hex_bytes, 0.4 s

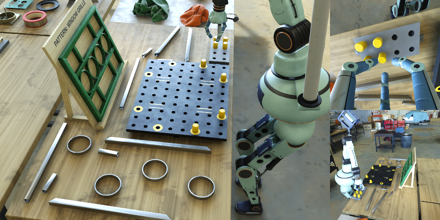R 254 1007 1694, -1 100 -1, -78 -2 -63, 37, tips 0 -27 146, 23 13 146, -23 13 146. Base. Camera 1098, 0 67 75, 100 1 0

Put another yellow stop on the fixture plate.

7E27CE8A7800800800BD3800800800800800800800800800800800800
